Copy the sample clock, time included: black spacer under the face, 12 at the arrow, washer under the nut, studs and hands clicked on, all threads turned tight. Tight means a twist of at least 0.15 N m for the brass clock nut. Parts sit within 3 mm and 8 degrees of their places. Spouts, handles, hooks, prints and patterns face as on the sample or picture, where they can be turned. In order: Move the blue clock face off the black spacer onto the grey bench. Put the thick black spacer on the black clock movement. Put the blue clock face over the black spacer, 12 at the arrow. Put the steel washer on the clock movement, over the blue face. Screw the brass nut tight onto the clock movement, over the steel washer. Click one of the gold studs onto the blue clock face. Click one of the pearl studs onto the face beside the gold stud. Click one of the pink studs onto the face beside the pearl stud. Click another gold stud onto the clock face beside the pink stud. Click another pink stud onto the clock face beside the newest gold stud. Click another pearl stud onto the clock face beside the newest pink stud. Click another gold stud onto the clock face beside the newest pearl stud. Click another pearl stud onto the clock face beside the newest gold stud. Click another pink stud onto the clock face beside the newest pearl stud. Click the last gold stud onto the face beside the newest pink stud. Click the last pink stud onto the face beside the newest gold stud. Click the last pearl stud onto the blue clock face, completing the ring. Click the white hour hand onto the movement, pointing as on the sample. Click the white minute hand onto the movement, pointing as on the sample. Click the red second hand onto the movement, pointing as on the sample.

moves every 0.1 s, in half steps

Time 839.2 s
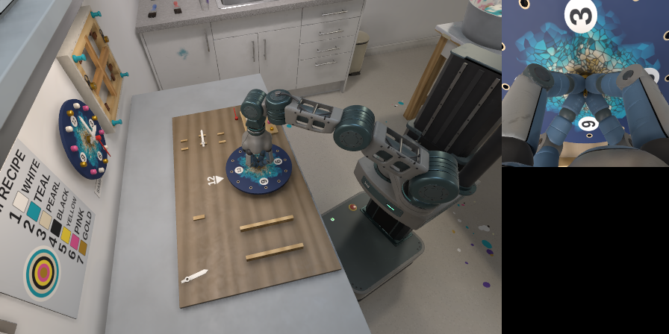C551 R497692413500600500582500443006t500487654i513500655m500513654r487500654e564629387

Rm500480488r520500488
R499506498500504500500t500513493i478500486m500479487r521500487
R499506498500524500500t500513492i478500485m500478486r522500486
R499506498500550500500
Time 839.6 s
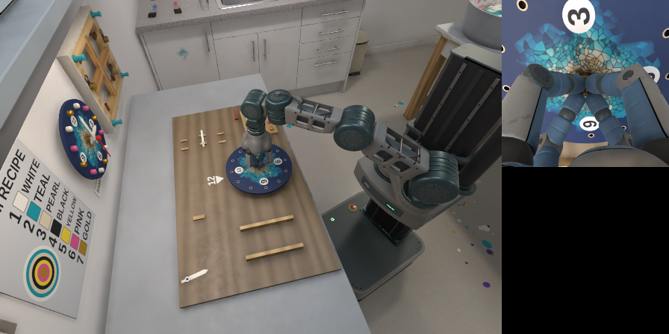C551 R497692413500600500580500440006t500487654i513500655m500513654r487500654e564629387

R499506498500578500500e501496498
R499506498500600500500
R499506498499612498500
R500506500499616498500
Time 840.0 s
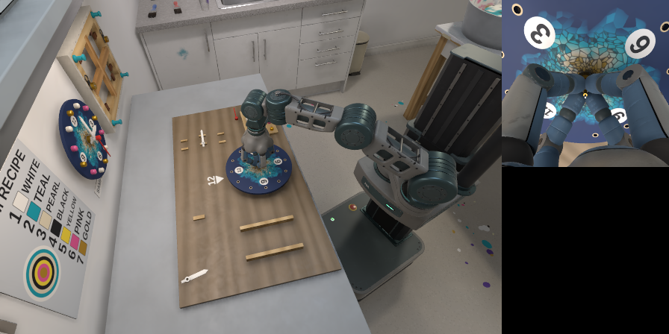C551 R497692413500600500523500403006t500487654i513500655m500513654r487500654e564627386

R500506500500618500500
R499506498500618500500e501494498
R499506498500618500500
R499506498500618500500
